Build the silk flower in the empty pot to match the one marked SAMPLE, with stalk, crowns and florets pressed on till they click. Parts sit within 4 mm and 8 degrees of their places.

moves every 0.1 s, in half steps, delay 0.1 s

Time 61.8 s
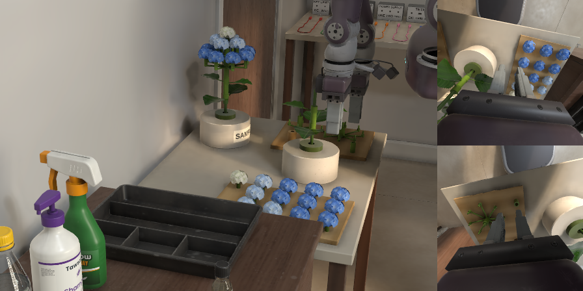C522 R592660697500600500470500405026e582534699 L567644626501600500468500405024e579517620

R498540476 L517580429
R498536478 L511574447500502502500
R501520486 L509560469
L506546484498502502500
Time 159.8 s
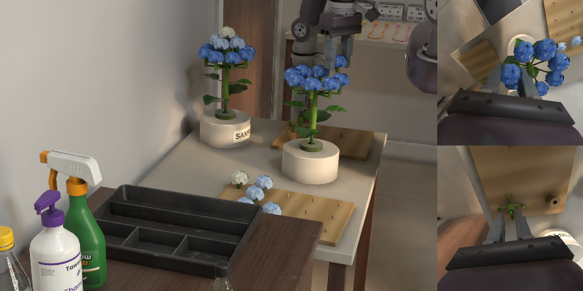C522 R560665736500600500469500405026e584543722 L572616668499600500417499445039e593503633

L498522498497500506500
L500522498
L502520496
L502514496
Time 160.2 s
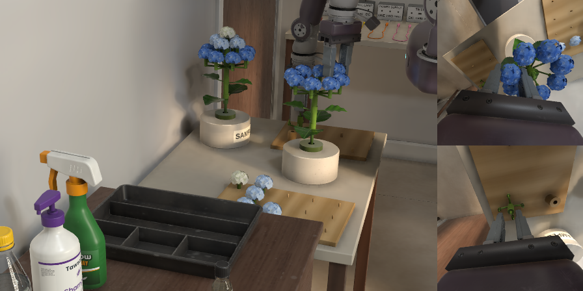C522 R560665736500600500469500405026e584543722 L572622668497600497417496445039e593505636

L500508498
hold
hold
hold
L502502496
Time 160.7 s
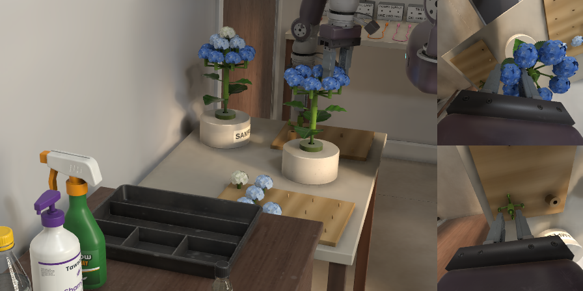C522 R560665736500600500469500405026e584543722 L572623668496600498417496445039e592507637

L502508496
L500516498
L500518496
L500518496
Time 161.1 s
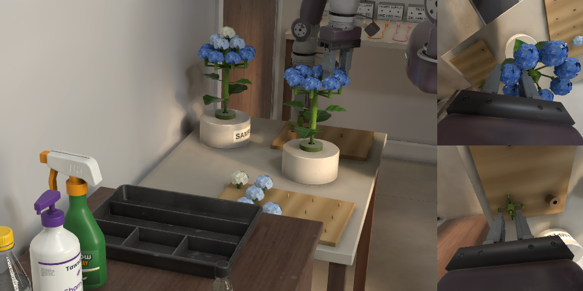C522 R561665736500600500469500405026e584543722 L572624668496600498417496445039e592508638

L501516494
L499506494
L501498494
L500496496
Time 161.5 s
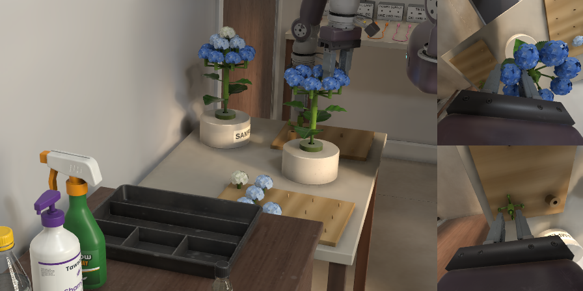C522 R560665736500600500469500405026e584544722 L572624668496600498417496445039e592508638

hold
hold
L500496496500500500515
hold
